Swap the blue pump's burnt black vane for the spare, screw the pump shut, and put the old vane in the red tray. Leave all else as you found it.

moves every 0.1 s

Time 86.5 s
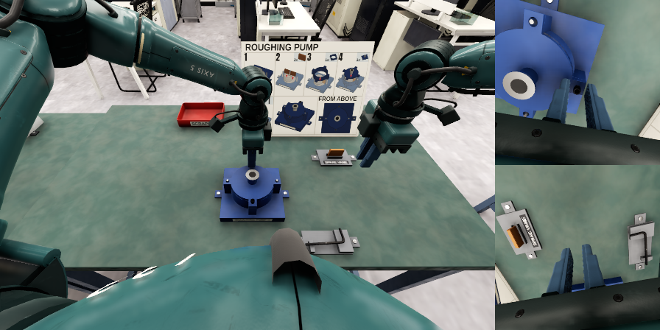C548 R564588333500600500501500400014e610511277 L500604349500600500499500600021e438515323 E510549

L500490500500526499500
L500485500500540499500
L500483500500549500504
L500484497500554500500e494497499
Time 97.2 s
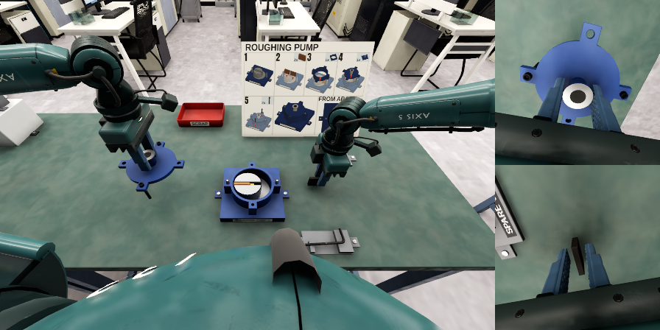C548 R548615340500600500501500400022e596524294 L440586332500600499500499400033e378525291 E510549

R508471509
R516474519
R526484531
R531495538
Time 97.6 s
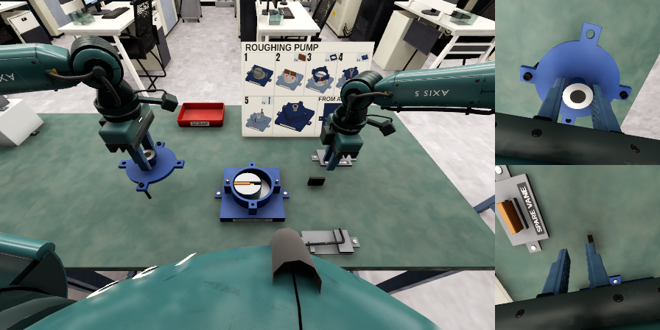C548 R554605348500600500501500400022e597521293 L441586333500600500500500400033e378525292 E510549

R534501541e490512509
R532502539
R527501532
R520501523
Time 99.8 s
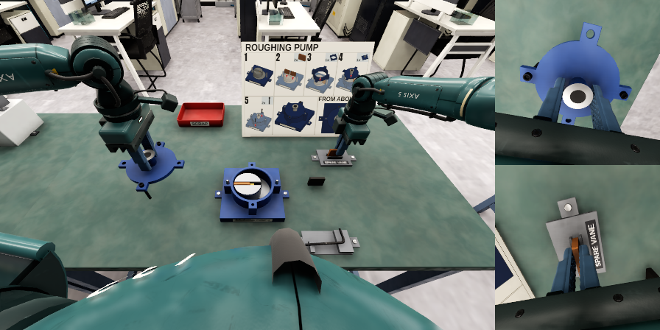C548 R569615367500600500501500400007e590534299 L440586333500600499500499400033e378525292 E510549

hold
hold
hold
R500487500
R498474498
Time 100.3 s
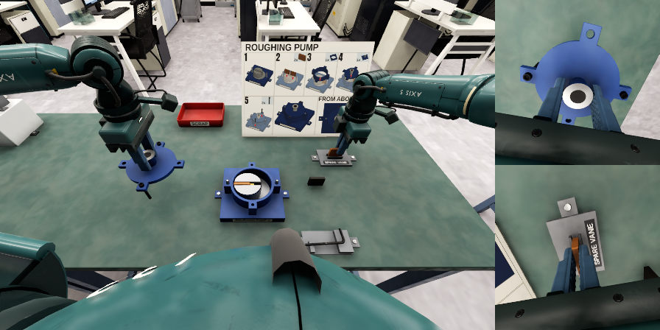C549 R569612367500600500501500400007e590533299 L440586332500600499500499400033e378525291 E510549

R485469492
R471475483
R459480476
R454485472
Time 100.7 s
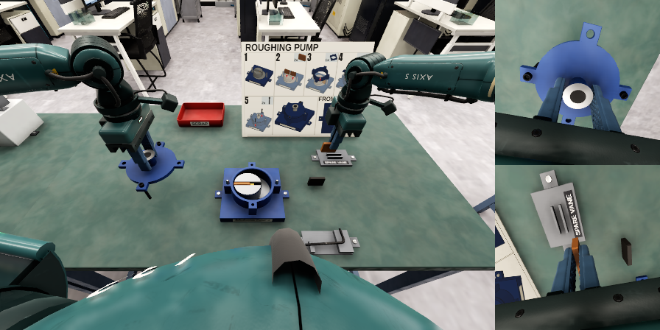C548 R556602359500600501501501400007e592524297 L440586333500600499500499400033e378525292 E510549

R451488471e491480500
R449488471
R450489471
R450491470
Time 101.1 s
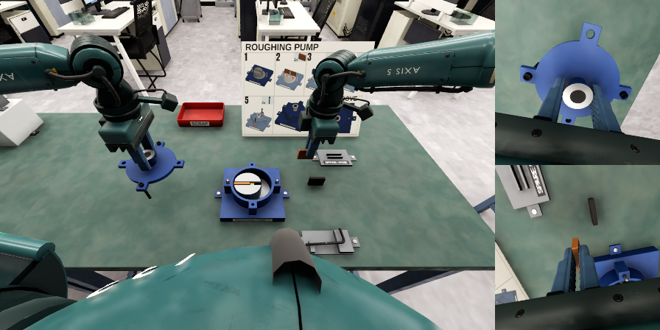C548 R536597347500600500501500400007e587517297 L440586333500600499500499400033e378525292 E510549

R450494470
R451497471
R451499471e471490507
R454501473
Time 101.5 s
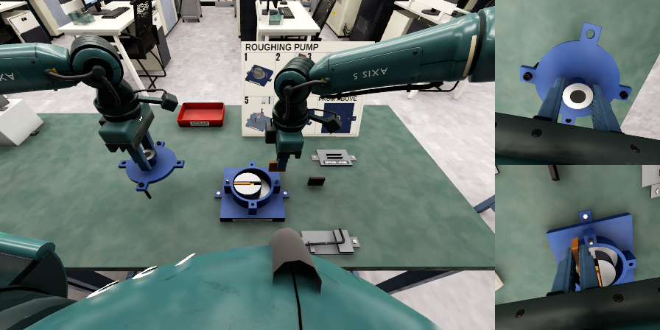C548 R515596335500600500501500400007e577513300 L440586333500600499500499400033e378525291 E510549

R469508482
R484514490
R495512497
hold
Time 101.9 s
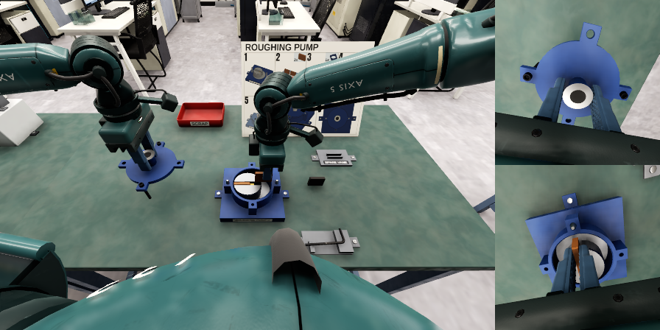C548 R509600331500600500501500400007e570513302 L440586332500600499500499400033e378525291 E510549

hold
hold
R500504499
R499508498
R499510498
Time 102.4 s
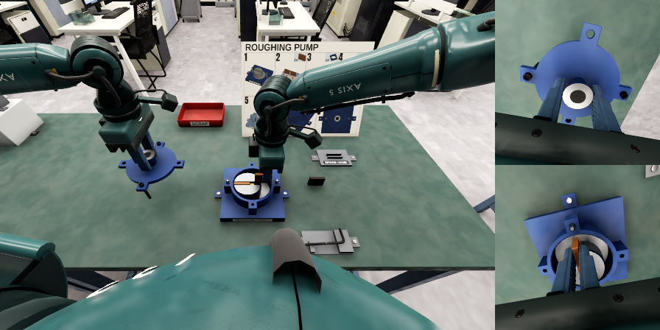C548 R509602331500600500501500400007e570514302 L440586333500600499500499400033e378525291 E510549

R500508500
R501505500
hold
hold
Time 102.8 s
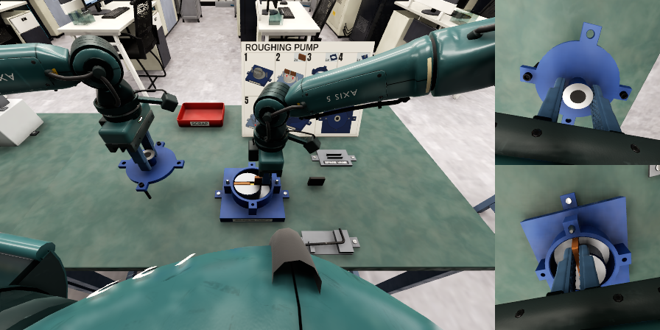C548 R509604331500600500501500400007e570516303 L440586332500600499500499400033e378525291 E510549

hold
R500506499
R500513499
R500515499
R500512499
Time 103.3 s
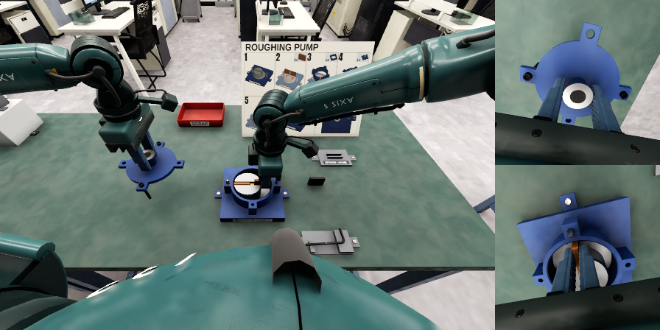C548 R509607331500600501501501400007e569518303 L440586332500600499500499400033e378525291 E510549

R500509499
R500509499
R500505499
hold
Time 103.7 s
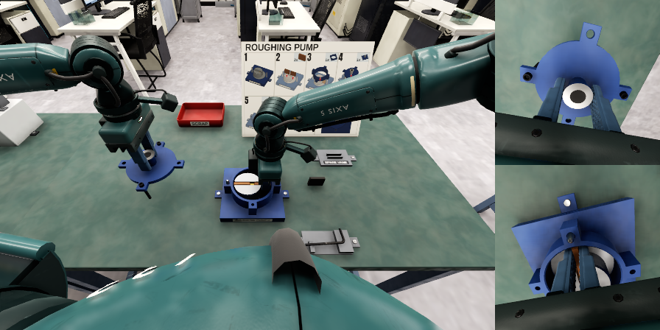C548 R509611331500600500501500400007e569520304 L440586332500600499500499400033e378525291 E510549

hold
R500501499500500500510
R500501499500500500507
hold
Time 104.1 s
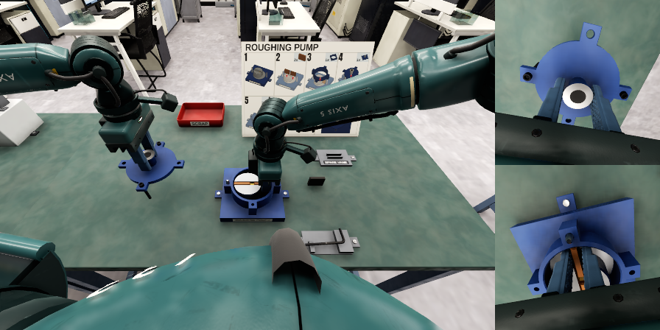C548 R509612331500600500501500400014e569520304 L440586333500600499500499400033e378525292 E510549

hold
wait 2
R500486500
R501472500
R503460499
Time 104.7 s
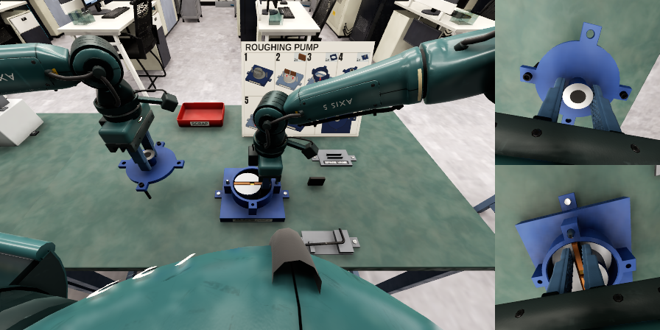C549 R509608331500600500501500400014e570517303 L440586332500600499500499400033e378525291 E510549

R509458497500500500513
R525466494e525478485
R542477491499500500520e537483481 L502498499
R553485489e545487476 L512497499
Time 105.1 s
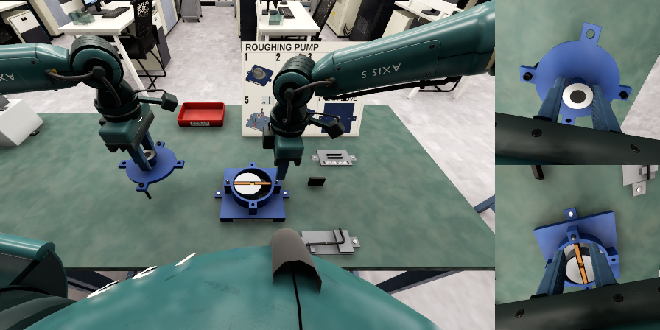C548 R518592329500600500501500400036e581508297 L441586332500600499500499400033e378525292 E510549

R556488488500500500517 L524497500
R557488488 L538497501
R557489488499500500517 L547497501e532486532
R557488488 L552498500e539485534
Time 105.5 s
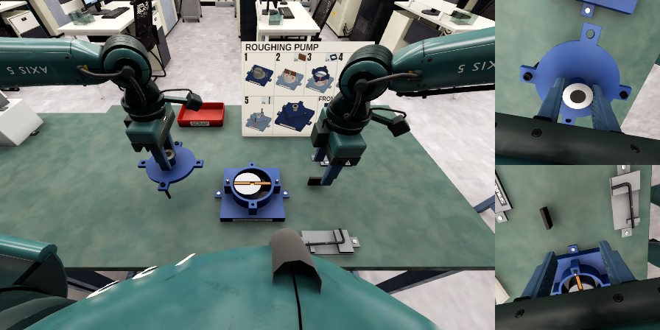C548 R541587324499600500501500400061e600506284 L455586333500600499500499400033e387521302 E510549

R557489487500500499517 L552498500e542488532
R556488488500500499500 L553498500e543489529
R557488488500500499517 L553497501
R556489488e533518458 L552497500
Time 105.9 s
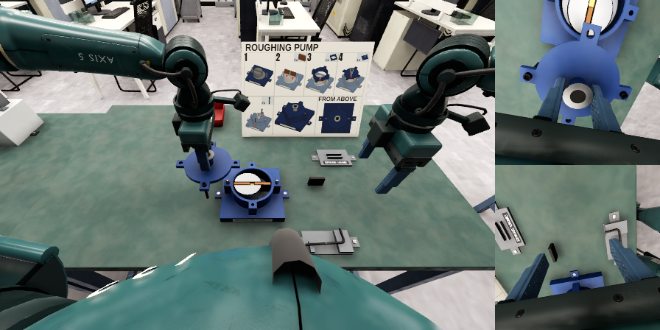C548 R565582320500600501501501400087e616508267 L476586333500600499500499400033e406517314 E510549

R556489487499500500517e529522459 L552498500
R555489488e523519461 L549499500
R552489489500501499510e517515464 L543502500
R543491491 L527508500
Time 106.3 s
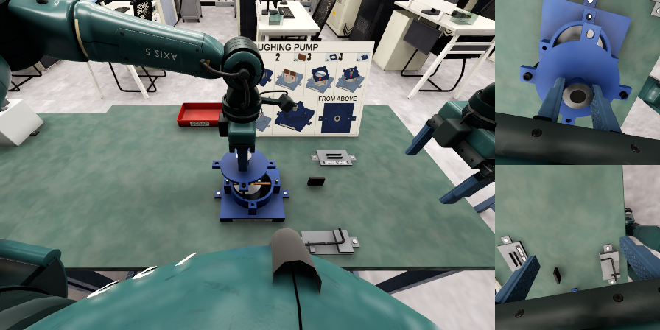C548 R587578315499600500500500400110e626516250 L497587333500600499500499400033e424516321 E510549

R532493494500500499500 L511514500
R517496497 L500511500
hold
hold
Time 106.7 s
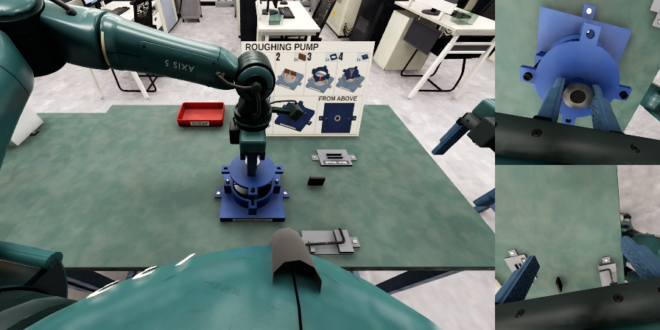C548 R596576313500600500501500400109e629519245 L500592333500600500500500400033e428518323 E510549

L500497500
L500498500
L501503500
L501509499
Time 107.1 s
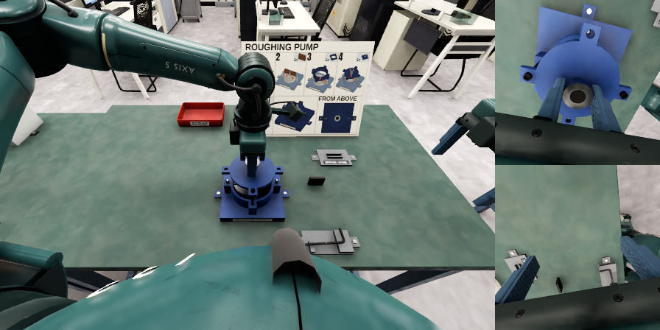C548 R596576313500600500501500400109e628519245 L500593333500600500500500400033e428519323 E510549

L501512499
L500510500
L500505500
hold
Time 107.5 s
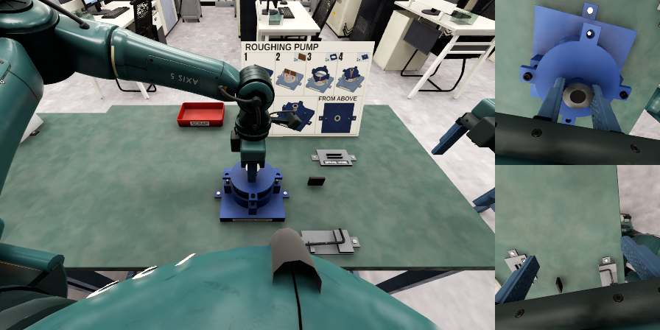C548 R596576313500600500500500400109e628519245 L500597333500600500500500400033e429521324 E510549

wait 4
L500497499
hold
hold
hold
L500504500
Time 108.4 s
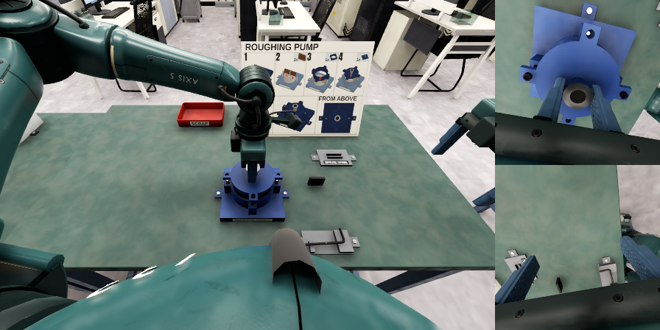C548 R596576313500600500500500400109e628519245 L500597333500600500500500400033e429521324 E510549

L500509500
L499511500
L499508500
L500508499
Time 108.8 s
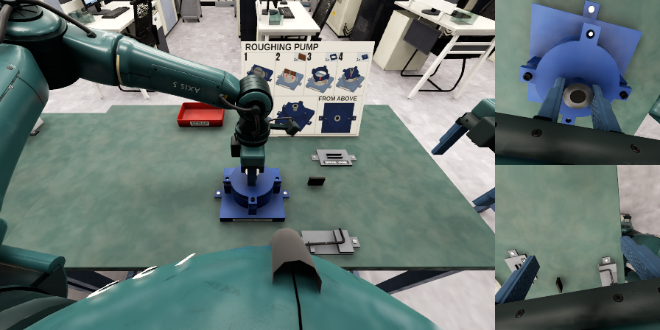C548 R596576313500600500500500400109e628519245 L500602333500600499500499400033e429523324 E510549

L500507500
L500503500
hold
hold
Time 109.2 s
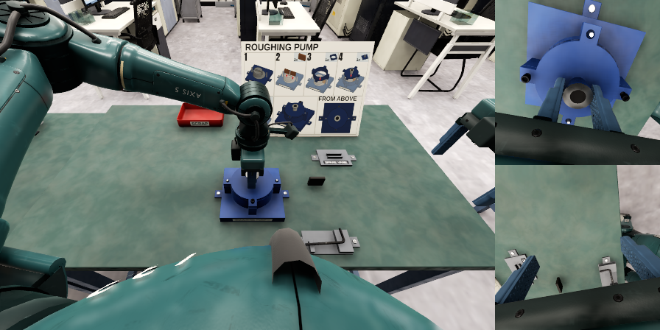C548 R596576313500600500500500400109e628519245 L500604333500600500500500400033e429525324 E510549

L500501499500500500512
hold
hold
hold
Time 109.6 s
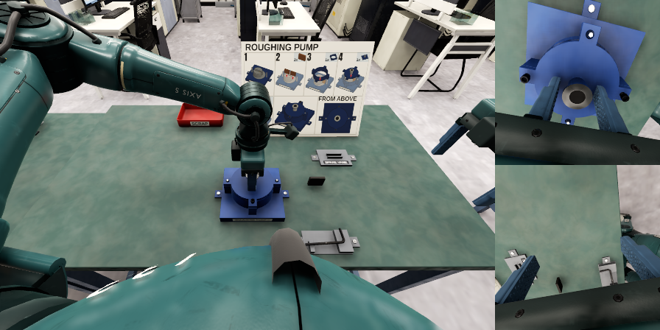C548 R596576313500600500500500400109e628519245 L500604333500600500500500400045e429525325 E510549

L500498500500493500500
L500492500500482500500e502492499
L500485500500469501500e500487498
L500479500501457501500e499482496
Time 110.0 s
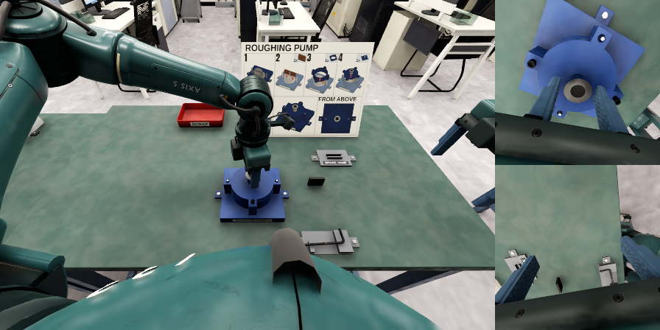C548 R596576313500600500500500400109e628519245 L500600333500600500531500405045e429522324 E510549

L500479502500450501497e499484496
L500481506500446501500e500485496
L500487512500446501494e501488497
L500495516500446501500
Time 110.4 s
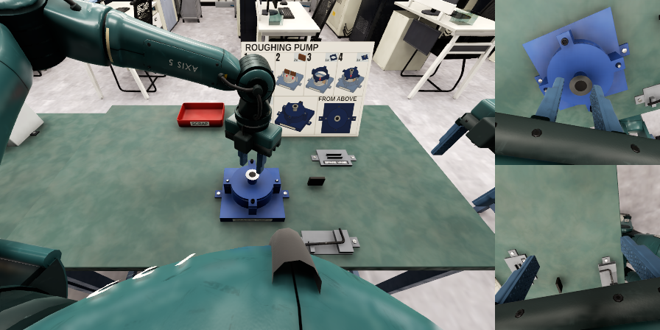C548 R596576313500600500500500400109e628519245 L500594335500600500583500445036e430516323 E510549

L500499520500446500494
L500500521500445501500
L500500521500445501494
L500500521500445501500
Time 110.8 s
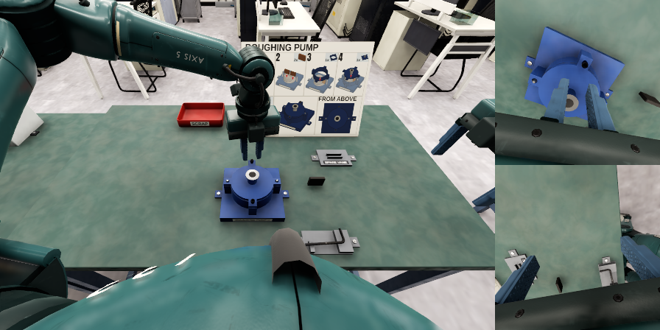C548 R596576313500600500500500400109e628519245 L500593345500600499596500529024e432515323 E510549

L501504517501447501500
L500510512501446501500e510496500
L500516506500447501500e509498500
L500520503500448500500e509500501
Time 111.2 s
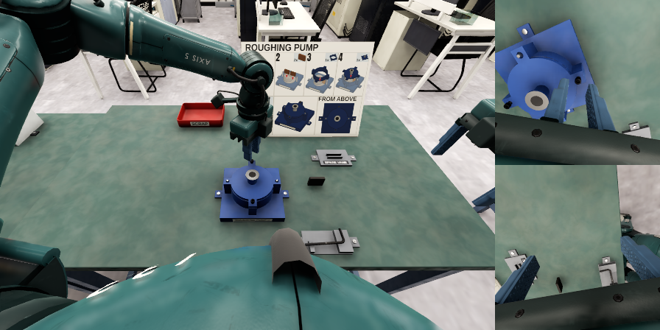C548 R596576313500600500500500400109e628519245 L500597349500600500557500582024e436514323 E510549

L500520500500454500497e508502501
L500516500500464501500e506502501
L500510500500477501500
L500504500500489500500
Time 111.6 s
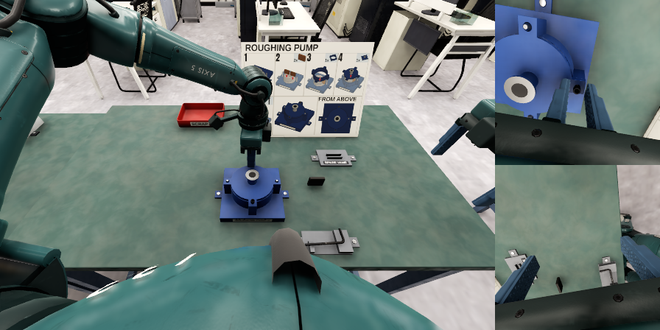C548 R596576313500600500500500400109e628519245 L500604349500600500506501600021e438515323 E510549

hold
hold
L500500500
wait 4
L500501500500500500479
hold
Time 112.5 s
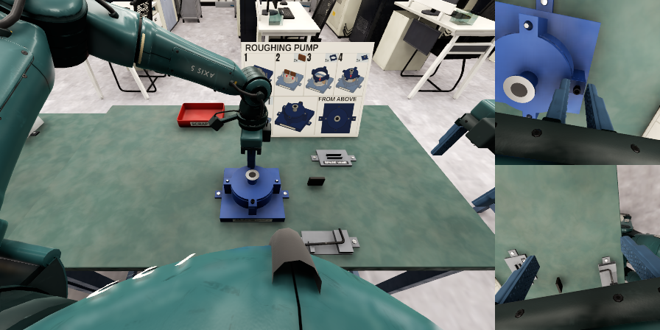C548 R596576313500600500500500400109e628519245 L500604349500600500505500600021e438515323 E510549

hold
hold
hold
hold
L500500500501504500500
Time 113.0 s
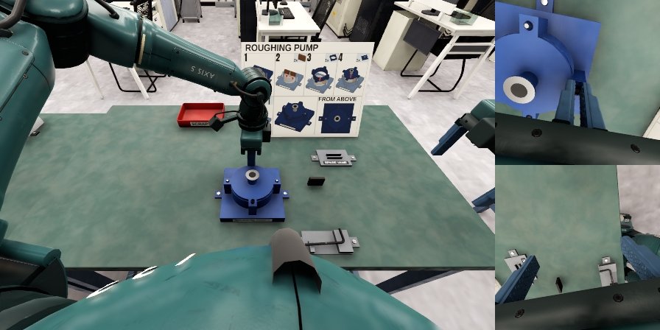C548 R596576313500600500500500400109e628519245 L500604349500600499505501600008e438515323 E510549

L500500500501525500500
L500500500500547499500
L500500500499558499500
L500500500500561499500
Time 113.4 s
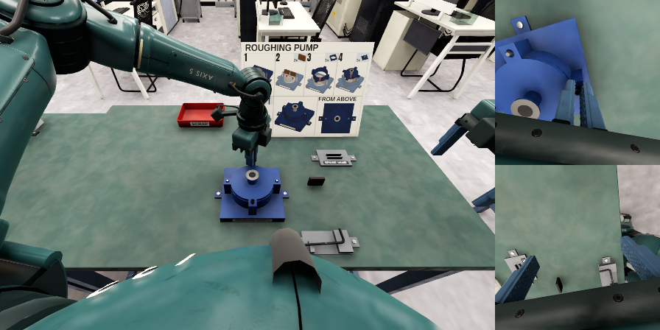C548 R596576313500600500500500400109e628519245 L500604349500600500556500583008e436518324 E510549

L500500500500561499500
L500500499500561499500
L500500499500561499500e497506501
L499500499500561499500
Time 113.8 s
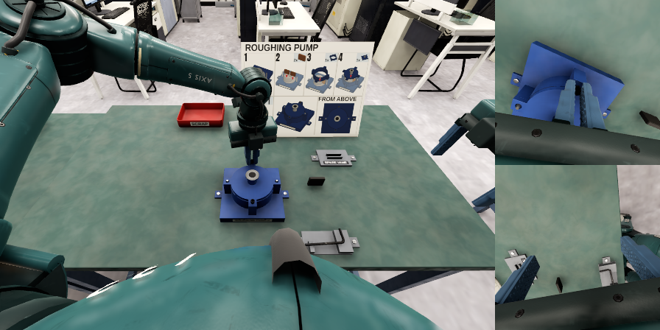C548 R596576313500600500500500400109e628519245 L500604349500600500599500510008e435522325 E510549

L499500499500561500500
L499500499500561500500
L498500499500561500500
L498500499500561499500e496503500
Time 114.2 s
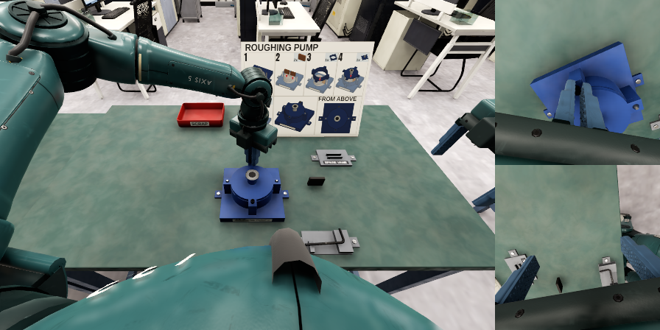C548 R596576313500600500500500400109e628519245 L500604349500600500572500431008e433525325 E510549

L498500499499561500500
L498500499500560500500
L498500500500560500500
L498500500500560500500
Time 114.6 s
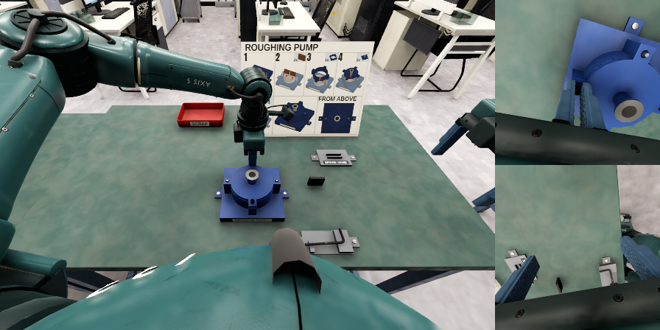C548 R596576313500600500500500400109e628519245 L500604349501600500505500400008e432527325 E510549

L497500500500561500500
L498500501500561500500e498503500
L498500501500561500500
L498500501500561500500
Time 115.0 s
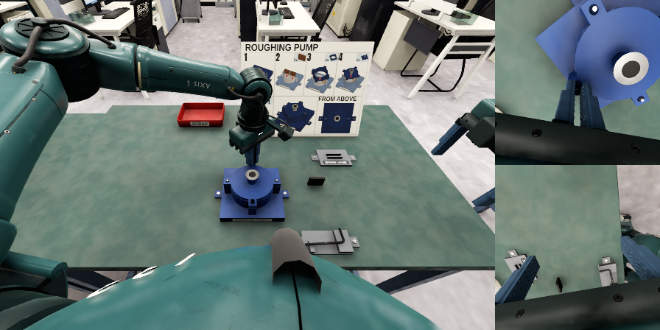C548 R596576313500600500500500400109e628519245 L500604349500600500420500440008e432529326 E510549

L498500501500561499500
L498500502500561499500e498503500
L499500502500561499500
L499500502501561500500
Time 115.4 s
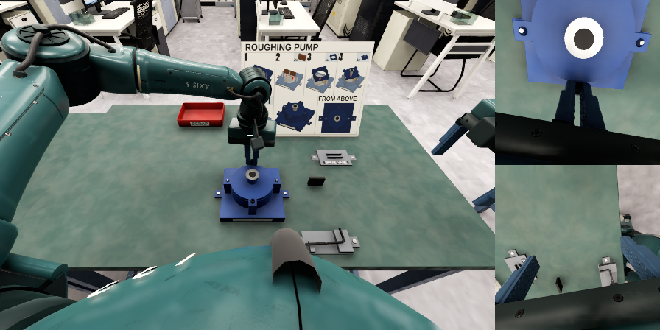C548 R596576313500600500500500400109e628519245 L500604349500600499403500524008e431531326 E510549

L499500502501560499500
L500499502501557499500e499501500
L500499501500536500500
L500499501500515500500
